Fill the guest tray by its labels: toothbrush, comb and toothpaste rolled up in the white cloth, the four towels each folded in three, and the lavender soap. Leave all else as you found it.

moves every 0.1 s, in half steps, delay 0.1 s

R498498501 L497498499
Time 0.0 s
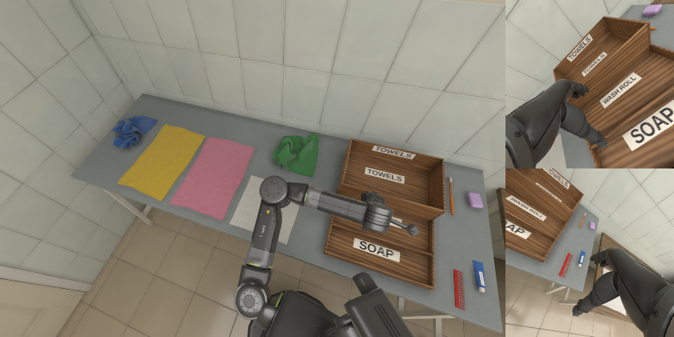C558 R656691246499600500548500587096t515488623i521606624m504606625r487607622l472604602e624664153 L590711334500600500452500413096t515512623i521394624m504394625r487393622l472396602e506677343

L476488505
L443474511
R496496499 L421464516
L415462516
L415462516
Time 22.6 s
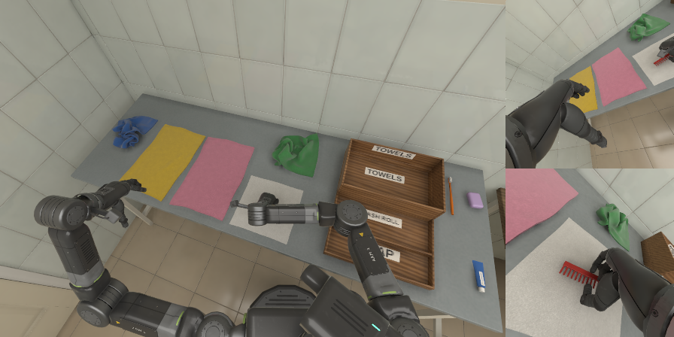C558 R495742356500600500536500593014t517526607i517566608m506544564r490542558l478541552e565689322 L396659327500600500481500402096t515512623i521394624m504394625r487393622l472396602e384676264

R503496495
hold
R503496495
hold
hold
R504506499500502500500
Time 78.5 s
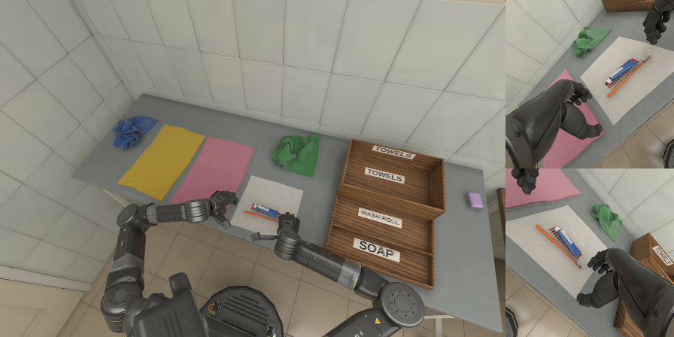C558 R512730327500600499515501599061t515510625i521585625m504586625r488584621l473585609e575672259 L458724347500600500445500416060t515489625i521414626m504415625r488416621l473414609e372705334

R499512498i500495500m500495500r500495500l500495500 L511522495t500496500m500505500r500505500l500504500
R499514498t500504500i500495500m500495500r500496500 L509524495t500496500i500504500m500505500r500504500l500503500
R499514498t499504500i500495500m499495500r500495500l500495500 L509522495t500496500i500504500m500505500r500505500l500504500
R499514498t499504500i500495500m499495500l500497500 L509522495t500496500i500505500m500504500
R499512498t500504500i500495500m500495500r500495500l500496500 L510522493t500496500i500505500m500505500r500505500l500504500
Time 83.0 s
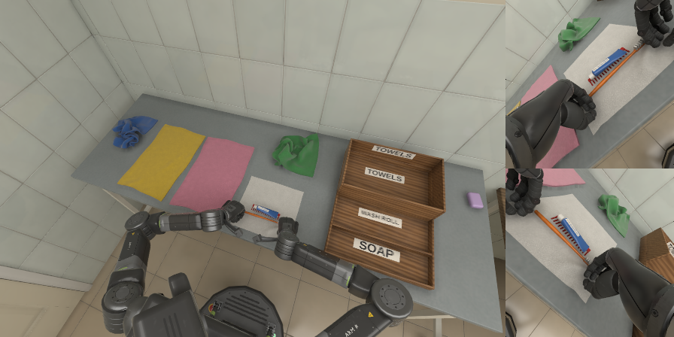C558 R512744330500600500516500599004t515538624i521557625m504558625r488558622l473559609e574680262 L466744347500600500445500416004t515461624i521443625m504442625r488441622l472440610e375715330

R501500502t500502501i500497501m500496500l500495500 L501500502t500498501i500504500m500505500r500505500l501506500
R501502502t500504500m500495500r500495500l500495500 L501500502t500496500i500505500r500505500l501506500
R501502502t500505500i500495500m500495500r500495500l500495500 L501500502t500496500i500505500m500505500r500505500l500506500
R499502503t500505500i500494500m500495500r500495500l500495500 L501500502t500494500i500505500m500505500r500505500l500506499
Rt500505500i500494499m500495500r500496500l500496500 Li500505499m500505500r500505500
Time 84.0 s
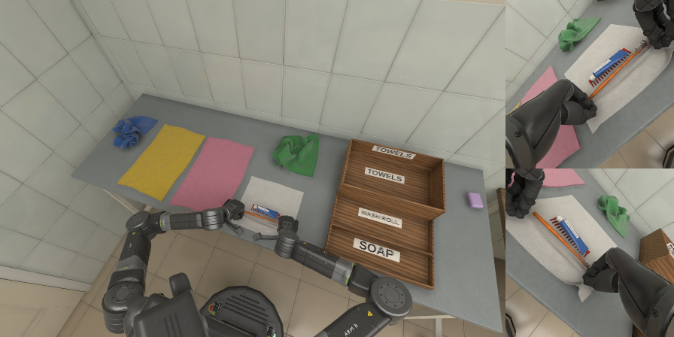C558 R512744331500600500515500599000t513545625i520552626m504548625r488547622l472549609e573680262 L466744348500600500445500416000t514455624i522449626m504451625r488453622l472451609e376715330

hold
hold
Rm502491496 Lt505470484
Rt506533483i496478490 Li496519491
Rm501491495
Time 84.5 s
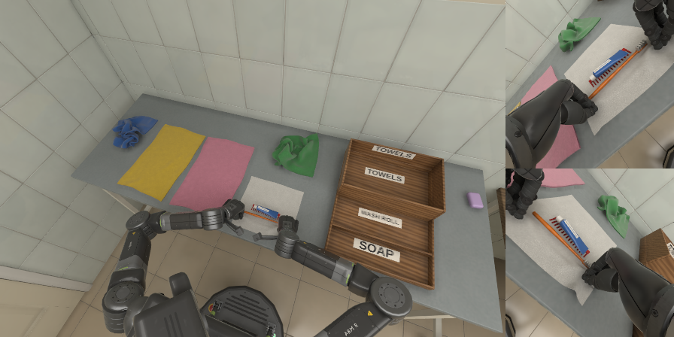C558 R513744331500600500516500599000t515548624i523551626m506547625r488547622l472549609e573680262 L466744348500600500445500416000t514453623i523450625m506451625r488453622l472451609e376715330

R499498496 L499496498
R499490496 L499488498m499509495
R498484494t503532483i496479490m498492495 L497482497t505471484i496519491m499508495
R498486492t501518491i497487494m497498497r499504500l500504500 L496484493t503483492i498511495m500503497r499496500l499496501
R497494490502500499500t500505497i498493497m497501499r500503500l500503500 L495492491502500499500t502498498i499503498m500499499l500495501
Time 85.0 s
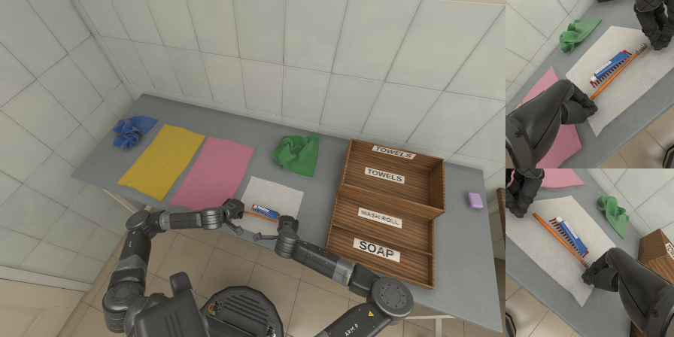C558 R512742330500600499515501599000t516548624i523553626m507547625r488548622l472550609e574679262 L466742348500600500445500416000t514451623i523450626m503450625r488452622l472451609e376714331

R497498490t499491500i499504499m498508500r500509500l501506500 L495498491t501513501i498493499m500492500r500490500l500490500
R499498490504500499500t500493501i499499499m499504501r500503500l500503500 L495500491502500499500t500509501i499497500m500496501r500495500l500496500
R499498490t500489501i500504499m500508501r500507500l501506500 L496500493504500499500t500513501i500492500m500491501r500492500l500494500
R497498490502500499500t500494501i499501500r500502500l500504500 L496498493t500506501i500496501m500497501r500497500l500496500
R497498490502500499500t500491500i499507500m500509500r500508500l500508500 L495498491t501509501i499492500m500492500r500492500l500492500
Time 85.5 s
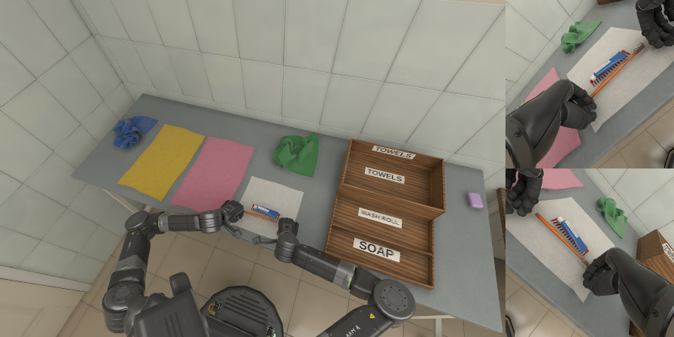C558 R512742328501600502515498599002t515538624i522556625m504555625r488556622l473557609e574680261 L465742346501600503445503416008t514464624i522442626m504442625r487442622l472441609e375715330

R497498490t500488500i499511500m500512500r500508500l501508500 L495498491501498497500t501511500i499489500m500489500r500491500l500490500
Rt500484500i500515500m500516500r500513500l500512500 L496498495t501515500i499485500m500485500r500486500l500488500
Rt500486500i500514500m500514500l499514500 Li500489500r500488500l500490500
Rr500510500l500510500 Ll500491500
Rl500507500
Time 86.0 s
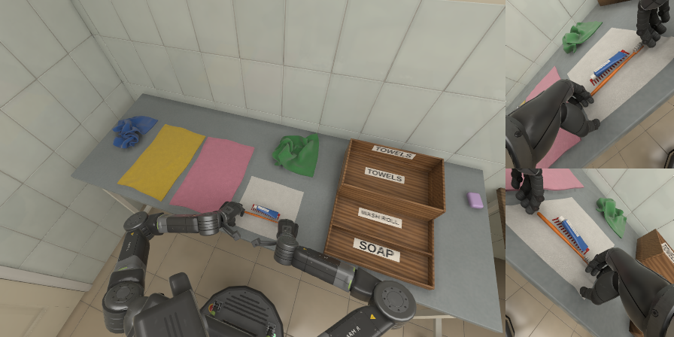C558 R512742327501600502515498599035t515522625i521572626m504573625r488569622l472572609e575680260 L464741345502600503446504416038t515479624i521427626m504427626r487427622l472427609e374715330

Rr500504500
hold
R500500500 L500500500
R501502504 L501502502
R502504506 L502504506
R502504506 L502504506
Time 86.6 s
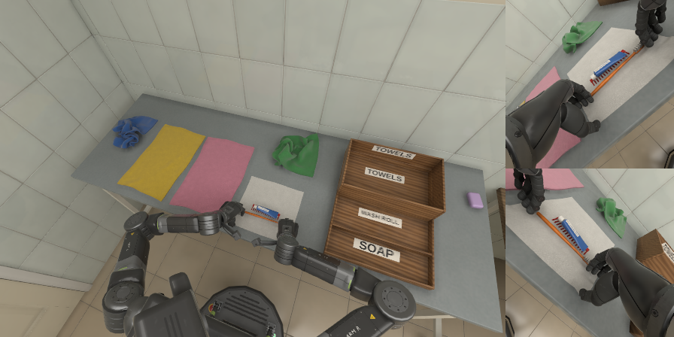C558 R512742328501600502515498599040t515519624i521574625m504575625r487574622l473577609e575680260 L465742346502600503446504416040t515481624i521426626m504426626r487425622l472423609e374715330

R501504504 L501504504
R500504500 L500506500
R499504498 L499506498
R499504498 L497506499
R499506498 L498504501
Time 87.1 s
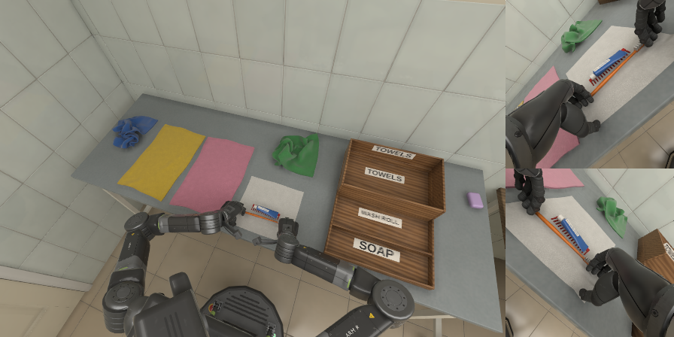C558 R512744329501600502515497599040t515519624i521574625m504575625r487574622l473577609e574681261 L465744347502600503446504416040t515480624i521426626m504426626r487425622l472423609e374716329

hold
L500504500
Rt501499500
hold
Rt501501500i500499500r500498500 Lt500499500i500502500m500502500r500501500
R500504500502500499500t501505500i500497500m500499500r500495500l500495500 Lt500496500i500503500r500506500l500506500
Rt502514498i500493499m500497500 L501504502t501491499i500505499m500503499r500507500l500507500
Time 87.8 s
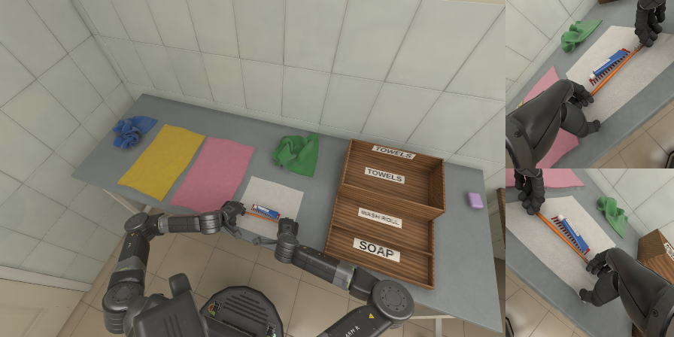C558 R512744329501600502515498599040t514520624i521574625m504575625r488574622l473577609e574681261 L465744347501600503446503416039t515480624i521427626m504427626r487426622l472423609e374716329

R501504502t503525494i500488497m500494499l500495500 L501504502502500499500t501482497i499509498m500505499r500506500l500507500
R501504502502502499500t503532489i500483495m500490497r500497500l500496500 L501504504t502474493i499513497m501507498r500504500l500504500
R501502502i500486496m500491498r500496500l500496500 Lt503473491i499515496m501508498r500503500l500503500
R499500503t501510496i500492498m500493499r500495500l500495500 L501500502502500499500t502483494m500507498r500504500l500504500
Rt500503500i499494499r500495500l500495500 L500498500t500494499i500506499m500505500r500505500l501505500
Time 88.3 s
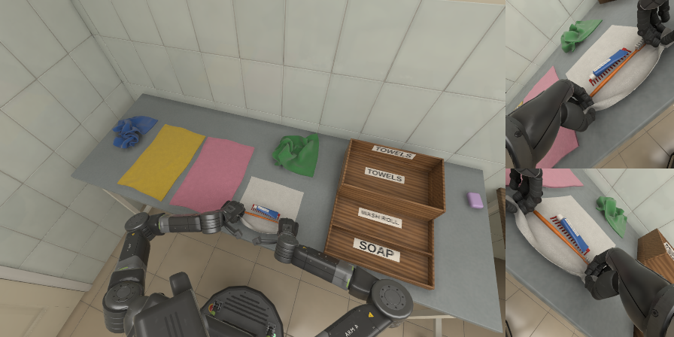C558 R513745330501600503516496599000t517548617i521560623m504564623r488566622l472568609e574682261 L466745348502600504446504416001t517454618i520441623m504436623r487435622l472432610e374716329

R500498500t500501501i499494499r500495500l500495500 L500498500502500499500t500499501i500504500r500505500l501505500
R501498502502500499500t500500501i499495499m500498500r500496500l500496500 L501498502t500500501m500502501r500504500l500505500
Rt500499502i500495500m500498501r500496500l500496500 L501498502t499502501r500504500l500504500
Rt500496502i500497500m500499501 Lt499505502i500502500r500504500l500504500
Rt500494503i500499501m500500501r500498500l500498500 Lt499506503i500500501m500500501
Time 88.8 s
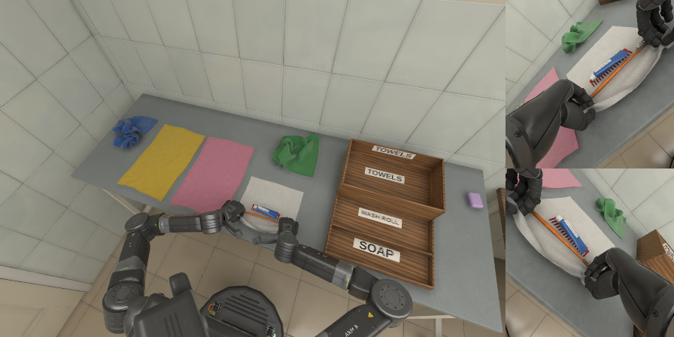C558 R513744330501600504516495599000t516545620i521558624m504561624r488560622l472561609e574682261 L466744348502600504446505416001t516457620i520442624m504440624r487442622l473440610e375716329

Rt500494503r500497500l500498500 L500498500502500499500t499507503m500499501
Rt499493503i500502501 Lr500501500l500501500
Rm500500501l500498500 Lm500501500r500502500l500502500
Rr500498500
R499502498t500505499i500496499m500497500r500499500 Lt501495498i500504498m500503499
Rt502516494i500490497m500494498l501499500 Lt502484493i500510496m500506498
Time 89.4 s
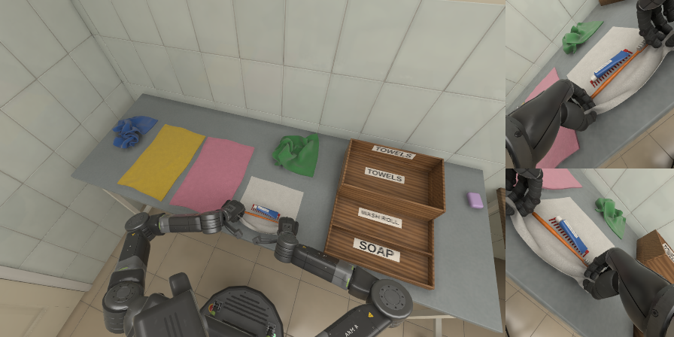C558 R513744330501600505516495599005t516540622i521559625m504561625r488557622l472559609e574682261 L466744348502600505446506416005t515461623i520442625m504440625r487444622l473442610e375716329

R499504498t503526487i500485494m500492496 Lt503474487i500515494m500508497
Rt503523488i499486494m501493497r500498500l500498500 L499498498
Rm501494498
Li498515494m500504498r500501500l500502500
Rt504517491i500485494r500499500l500499500 Lt504480490m501505498r500502500
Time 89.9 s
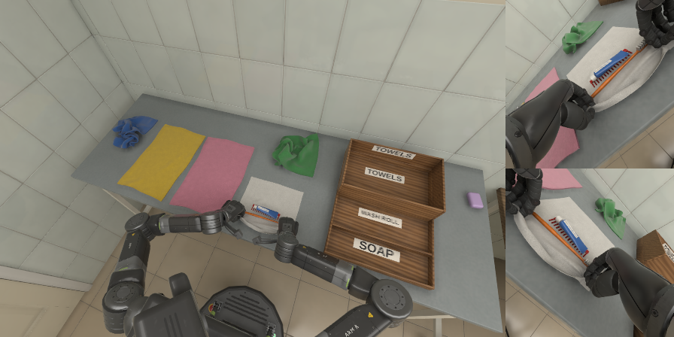C558 R513744331501600505516495599000t515549619i520556624m504557623r488554622l472557609e574682261 L466744348502600505446506416000t515454620i522443624m504445623r487445622l473443610e375717329

R499502498t504518491r500499500l500499500 Li498516494
R500498500i499484494m500493498l500498500 L500496500498500501500t504479490
R501494502498500501500m500492497r500499500 L501490502i498517493m500506498r500501500l500501500
R501490504496500501500r500498500e501482502 L501486504498500501500i498518493r500501500
R501486504t505517491i499484493m500491496l501499500e499482503 L501486504498500501500t504479489l500501500
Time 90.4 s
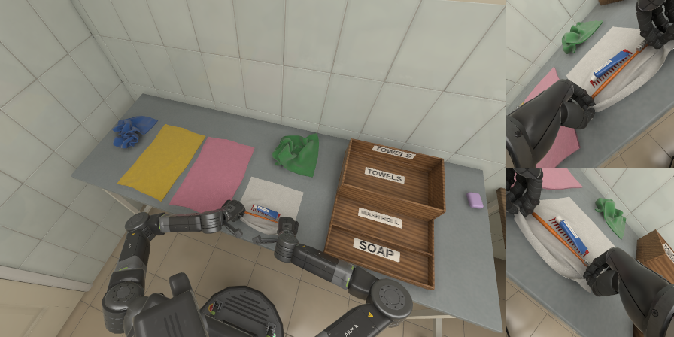C558 R513744331501600504516496599000t514551619i520555625m504557625r488553622l472555610e574682261 L466744348502600504446505416000t515454621i521443625m504445624r487447622l473445610e375716329

R501484502498500501500 L501486502496500501500t505478488m501507497r500501500l500501500
R501486502498500501500 L501486502i499519492r500502500l500501500
R501486504498500501500i501483493l500499500 L501486502498500501500l500501500
R501486504498498501500 L501486502498500501500
R501486502496500501500r500499500 L501486502499500503500
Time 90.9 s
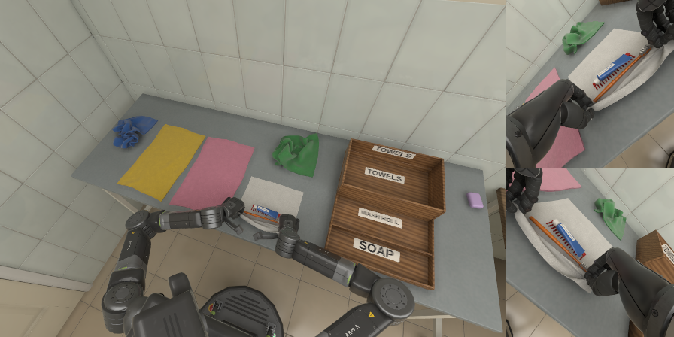C558 R513741332500600501516499599000t513551619i519555625m503557625r488552622l473554610e574678262 L467740350501600502446502416000t512454621i517442625m504444624r487449622l472447610e376714331

R501486502t505518490 L501488502499500503500
Rm502491496 L500492500498500501500
hold
hold
Rt505518490
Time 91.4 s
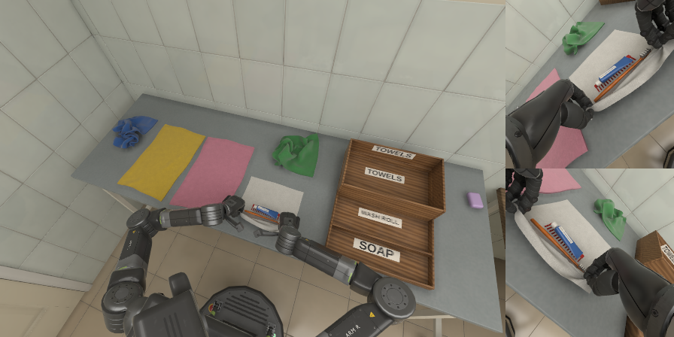C558 R513739333500600500516500599000t514551619i520555625m504557625r488551622l472553610e574677262 L467738350500600500446500416000t512454621i517442625m504444624r487449622l472447610e377713332

R500498500 L500498500
R502496506494500502500 L502494506496500501500
R503492510490500503500i499483492 L504490511490500503500
R504490513489500504500 L504490513489500505500
R506490513489500505500 L504490513489500505500
R506490513491500505500 L504488511490500503500e512484511
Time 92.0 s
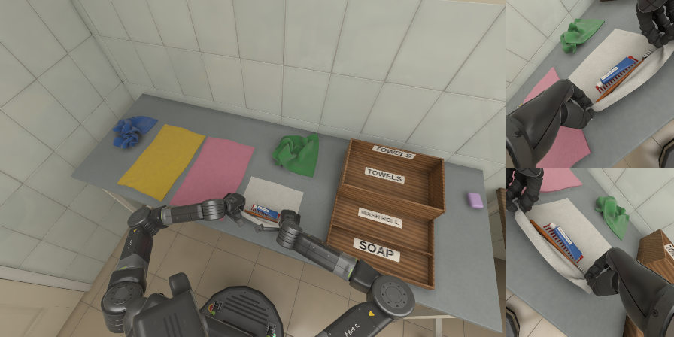C558 R514738334498600494516506599000t513551619i516556625m504557625r488551622l472553610e573676263 L467737352498600495446494416000t512454621i517442625m504444624r487449622l472447610e380712333

R506488513490500503500 L504488511489500504500
R504490511489500504500 L504490511489500504500m500508496
R504490513489500505500 L504490513489500504500
R506494513489500505500 L504492513489500505500
R506496513489500504500 L505494515489500505500
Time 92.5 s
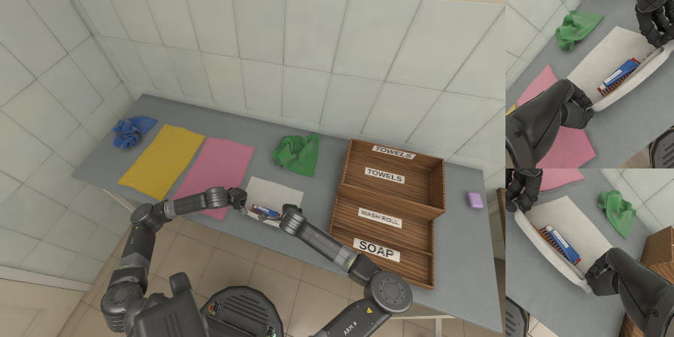C558 R516736338493598483515518597000t513551619i517556625m504557625r488551622l472553610e571674266 L469735356494598483446483417000t512454621i517442625m503444624r487449622l472447610e384708336

R506498513487500504500 L505498515489500504500
R505498515487500504500 L505498515487500504500
R507498515487500504500e488494516 L505496515487500506500
R507498515489500505500 L504496513487500506500
R507496515489500505500 L504498513489500504500t506477488
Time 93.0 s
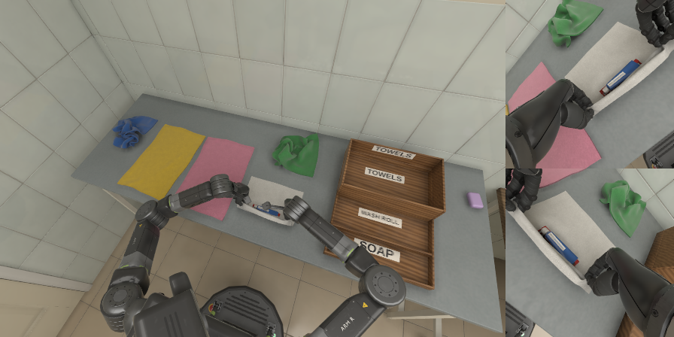C558 R517735342489595471514530594000t513551619i517556625m504557625r488551622l472553610e568673271 L470734360489595472447470420000t512454621i517442625m503444624r487449622l472447610e390705337

R504496513487500504500 L504498513489500504500
R504498513487500504500 L505498515487500506500
R506498513489500505500 L504498513487500506500
R504498507492500502500 L502498508
hold
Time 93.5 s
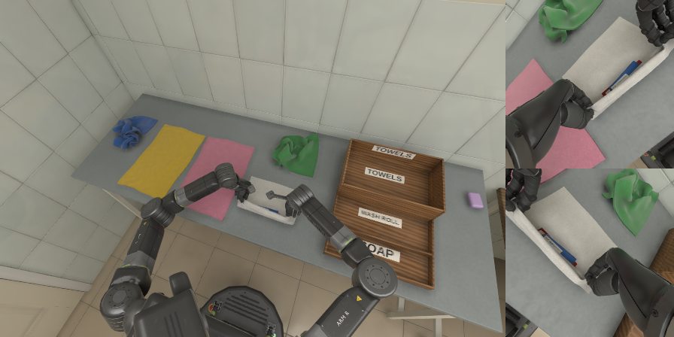C558 R519735346485591461512541590000t513551619i517556625m504557625r488551622l472553610e565674275 L472734363485591461449459425000t512454621i517442625m503444624r487449622l472447610e395703338

hold
hold
hold
hold
R501500504498500501500 L499500504496500501500
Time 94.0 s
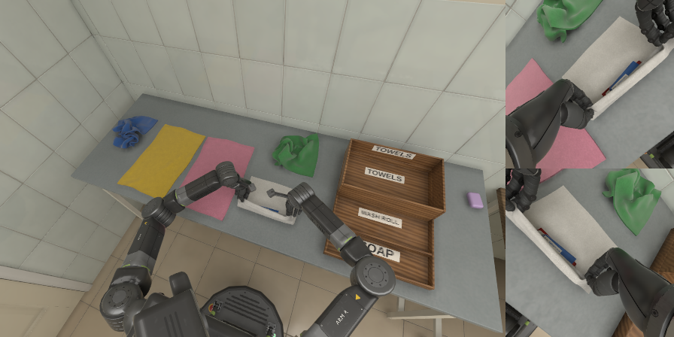C558 R519735346485590460513542590000t513551619i517556625m504557625r488551622l472553610e564674275 L472734363485591461449459424000t512454621i517442625m503444624r487449622l472447610e395703338

R502502508495500504500 L502502508494500502500
R503504510493500504500 L503502510492500502500
R505502509492500502500 L503502510492500502500
R505502509492500502500 L503502510494500502500
R505502509494500502500l500499500 L503502510494500502500
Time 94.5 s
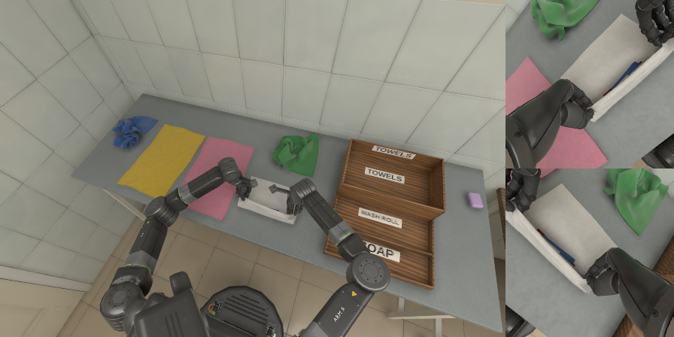C558 R520736348483588455511547588000t513551619i517556625m504557625r488551622l472553610e562675277 L472735366483588456450454427000t512454621i517442625m503444624r487449622l472447610e398703339

R505502509494500502500 L503504510494500502500
R504502511492500502500 L502504512493500504500
R504504511492500502500 L502504512493500504500
R505504509494500502500 L503502510494500502500
R504504507496500501500 L502504508496500501500
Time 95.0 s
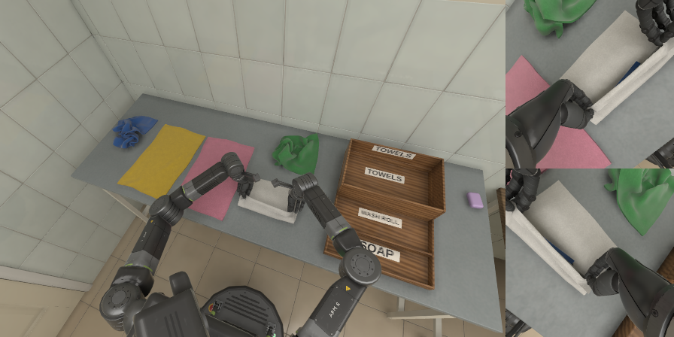C558 R521737351481584449510553584000t513551619i517556625m504557625r488551622l472552610e558677282 L474737369481584450451447431000t512454621i517442625m503444624r487449622l472447610e404701339

R504504505 L502504506498500501500
R502506506498500501500 L500506506498500501500
R502506506498500501500 L500508506
R502506506498500501500 L502508506498500501500
R504506505498500501500 L502506506
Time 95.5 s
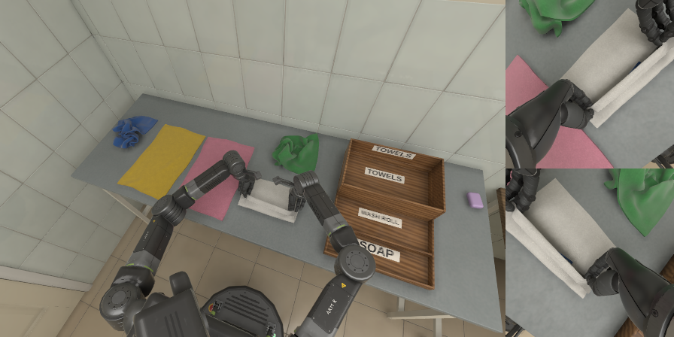C558 R522739353480583447509555583000t513551619i517556625m504557625r488551622l472552610e556679284 L474739371480583448452445432000t512454621i517442625m503444624r487449622l472447610e406701339

R504506505498500501500 L502506506498500501500
R501506504498500501500 L500506506
R501502502
hold
L499498498
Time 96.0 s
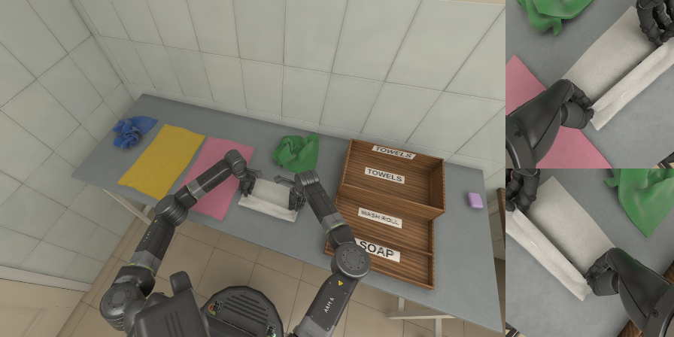C558 R522741355479582446509556582000t513551619i517556625m504557625r488551622l472552610e554680285 L475740373480582447452444432000t512454621i517442625m503444624r487449622l472447610e408700339

hold
Rt506518490
R499496498505500496500t505511495i503486494m500493497r500502500l500502500
R499494496511500495500t503496502i503494498m500498499r500506500l500505500
R499492496515500493500t502483505i503504500m500503500r500511500l500511500e518486484
R499492496515500495500i501504501m500502500r500506500l500507500
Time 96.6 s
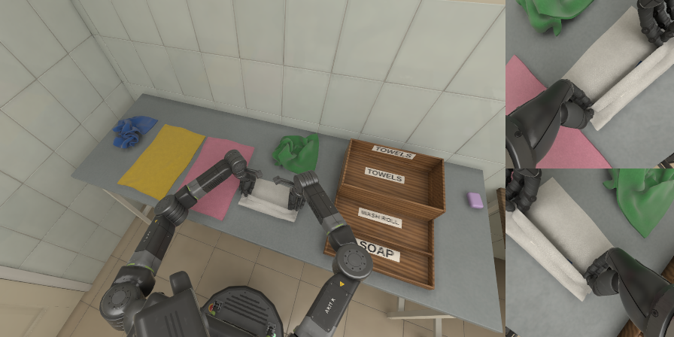C558 R522741355481584449510553584000t513550620i520555625m504557625r488553622l472554609e556679284 L475741373480582447452444432000t512454621i517442625m503444624r487449622l472447610e408700339

R497492497515500495500t502481504i500509501m500508501r500508500l500508500
R497492497515500495500t501494501i500503500m500502500r500502500l500502500
R498490494513500494500t500493500i500506500m500506500r500507500l500507500
R498490494511500495500t500499500i500501500m500501500r500501500l500502500
R496492495511500496500t500493500i500507500m500506500r500506500l500507500
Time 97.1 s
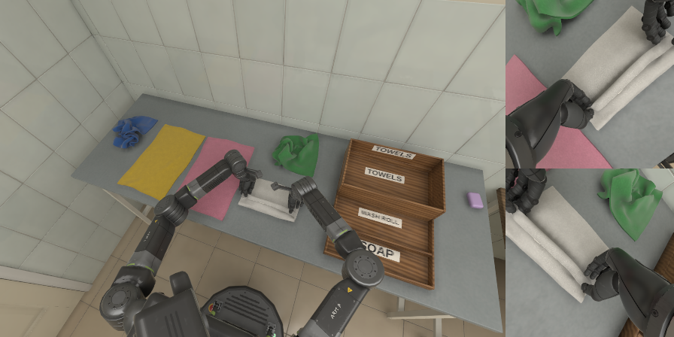C558 R522739354486591462513540591018t515530624i521563625m504563625r488564622l472566610e561676279 L475741373480582447452444432000t512454621i517442625m503444624r487449622l472447610e408700339

R496492495511500496500t500498500i500502500m500502500r500501500l500502500
R498492494511500496500t500493500i500507500m500507500r500507500l500507500
R498490494511500496500t500499500i500501500m500502500r500502500l500501500
R496492495511500495500t500493500i500506500m500506500r500507500l500506500
R497490497513500494500t500498500i500501500m500501500r500502500l500501500
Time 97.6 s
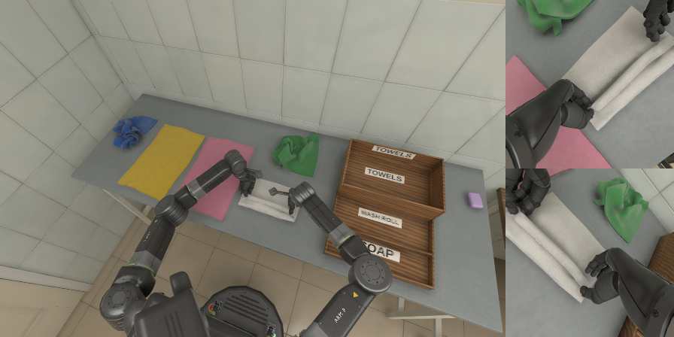C558 R522738354489595471514531594029t515525624i521569626m504569625r487570622l472572610e564675276 L475741373480582447452444432000t512454621i517442625m503444624r487449622l472447610e408700339

R499490496511500496500t500493500i500507500m500507500r500507500l500507500
R498492494511500496500t500495500i500506500
Rt500495500i500505500
R497496499
L497498499
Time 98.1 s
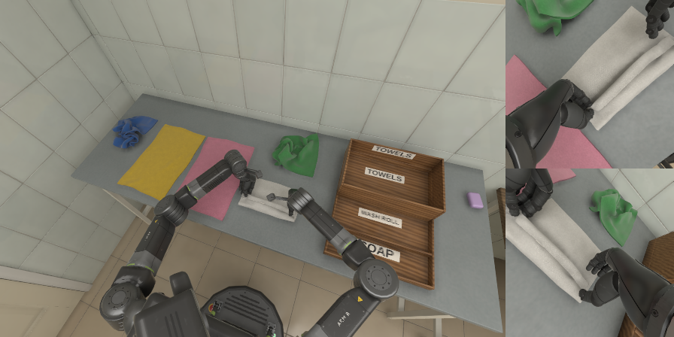C558 R522736353492598480515521597043t515518624i521576626m504576625r487577622l472578610e566674273 L475740372480582447452444432000t512454621i517442625m503444624r487449622l472447610e408700339

hold
hold
L497496497506500498500t506478489m501508497
L499494496511500496500t505488495i503514495m501505498r500497500l500498500
L499492496513500496500t503504501i504503498m501498500r500492500l499493500
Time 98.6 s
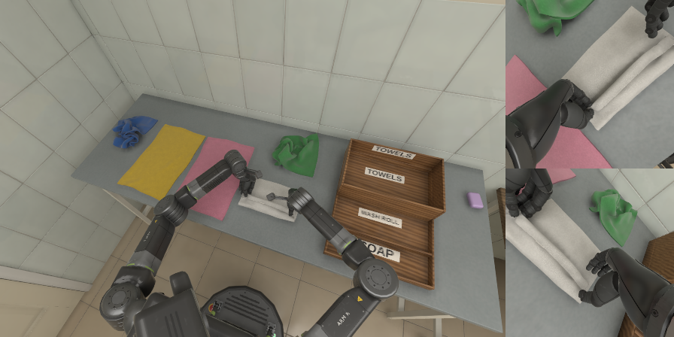C558 R522736354492598480515521597044t515517624i521577626m504577625r487577622l472579610e566674273 L475740373480584449451447431000t512454621i517442625m503444625r487449622l472447610e406701339

L497492497515500493500t502511503i503500500m501497500l500495500
L497492497515500493500t501518504i502492500m501490501r501492499l500492500
L498492494515500493500t501514503i501495501m500496501r500496500
L499492496513500496500t500510501i501492500m500493500r500492500l500493500
L498492494511500496500t500501500i500499500m500499500r500496501l500496500
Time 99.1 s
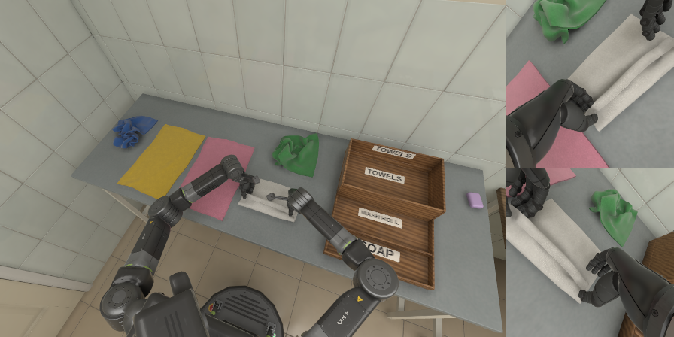C558 R522736354492598480515521597044t515517624i521577626m504577625r487577622l472579610e566674273 L475739372485591461449459424018t515470625i521437626m504438626r488439621l472437610e400703339

L496490495511500495500t500503500i500495500m500495500r500493500l500493500
L496490495511500495500t500501500i500499500m500498500r500498500l500497500e482498502
L497490497511500496500t500505500i500495500m500495500r500495500l500494500
L497490497511500496500t500501500i500499500m500499500r500499500l500499500
L498492494511500495500t500505500i500495500m500495500r500495500l500495500
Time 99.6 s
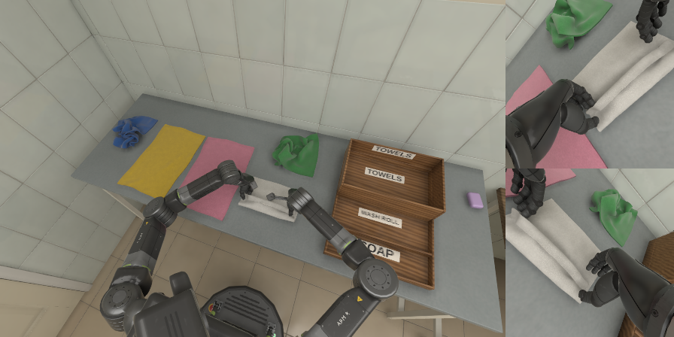C558 R522736354492598480515521597044t515517624i521577626m504577625r487577622l472579610e566674273 L474737372488595470448468421025t515473625i521433625m504433625r488433622l472431610e396703339

L498492494511500495500t500501500i500499500m500499500r500499500l500499500
L498490494511500496500t500505500i500495500m500495500r500495500l500495500
L498490494511500496500
hold
L497496499
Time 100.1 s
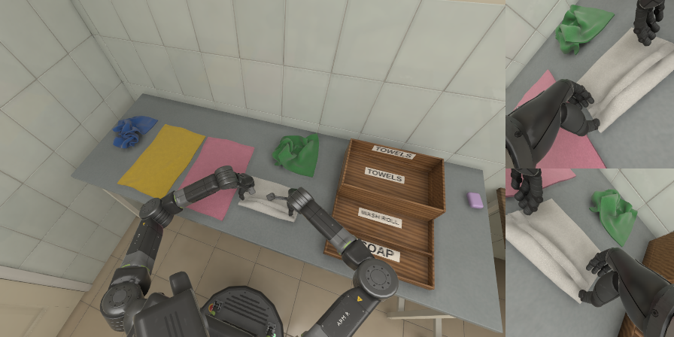C558 R522736354492598480515521597044t515517624i521577626m504577625r487577622l472579610e566674273 L474735371492598481446480418037t515479625i521427625m504427625r488427622l472425610e392704338

hold
hold
R502488506507492496500t500502500i500498500m500498500r500499500e501492497 L502488508508508498500
R504476513513484494500t500503500i500497500m500497500r500497500l501499500e503486495 L507478515513516496500
R505470517515482493500t501505500m500499500l501497500 L507472517515518495500
R508474519515480493500t501512498i500495499m500498499 L507476517515520495500
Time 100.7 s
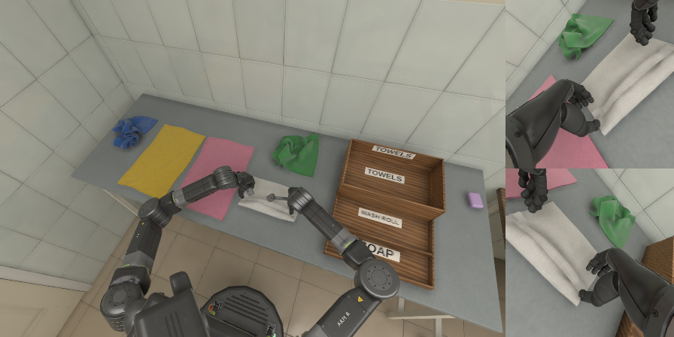C558 R523733356496599485508515599040t515519624i521574626m504575625r487575622l472578610e566672272 L475733374493599487440485421038t515479625i521427625m504427625r488426622l472424610e391703338

R510486524513476496500t500503500i500498500m500499500 L509488522512526492500
R511500528511470501500t500498500i500501500 L513502527508530491500
R509508531509468501500i500502500 L513508529504532492500
R511508530509468501500i500501500 L513508529504532492500
R511506528507468502500 L513506529504532492500
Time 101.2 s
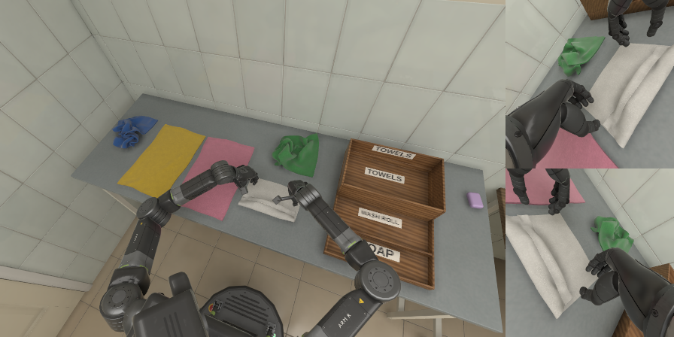C558 R526732364500600495483505598037t515521624i521573625m504574625r487574622l473576610e566676273 L479732381497600496421495439038t515480625i521427625m504427625r488426622l472424610e391703338

R511506528508468504500 L513506529504532492500
R509506531509466503500 L513506529506532492500
R511508530509466501500 L513506529506532492500
R511508530509468501500 L513508529505532494500
R511506528507470502500 L513506527505530494500
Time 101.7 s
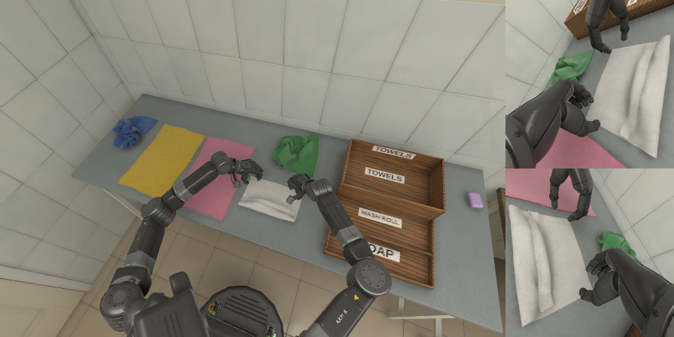C558 R529735373498600501454498589038t515521624i521573625m504573625r487574622l473576610e563683277 L483734390503600500407503464038t515480625i521427625m504427625r488426622l472424610e398703339

R507504517504480501500 L507504517503520495500
L501498504
hold
L499496496502500499500
hold
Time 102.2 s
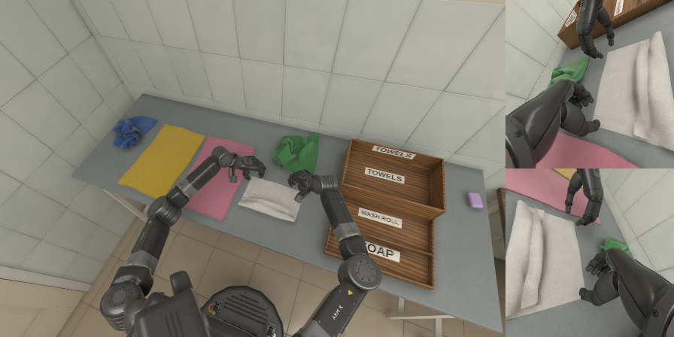C558 R530736376497600504444495583038t515521624i521573625m504573625r487574622l473576610e560686279 L484735393505600501403506476038t515480625i521427625m504427625r488426622l472424610e401702339

hold
R499508498 L497508499
R499516496 L497516499
R498520494 L497522499
R500520494e500506500 L500520500
